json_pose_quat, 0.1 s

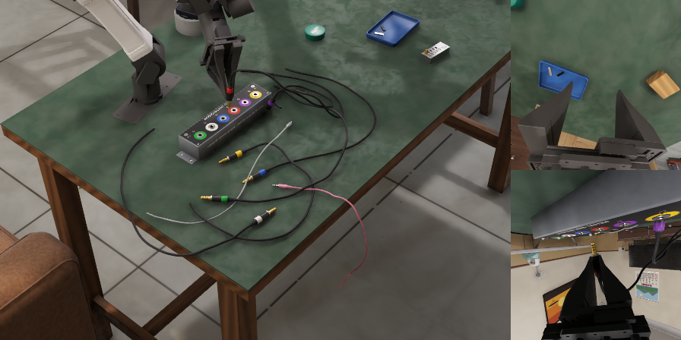R 284 -302 92, 66 -62 -43, 65 76 -10, 12. L 396 295 108, 0 -7 -100, -4 100 -7, 75. Camera 1075 -1524 1229, -37 63 -69, 87 49 -3
{"right": {"position": [0.284, -0.302, 0.092], "rotation": [0.484, 0.267, 0.803, -0.225], "gripper": 0.012}, "left": {"position": [0.396, 0.295, 0.108], "rotation": [0.001, -0.021, 0.999, -0.034], "gripper": 0.075}}

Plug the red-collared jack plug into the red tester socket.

{"right": {"position": [0.288, -0.299, 0.093], "rotation": [0.489, 0.270, 0.800, -0.218], "gripper": 0.007}}
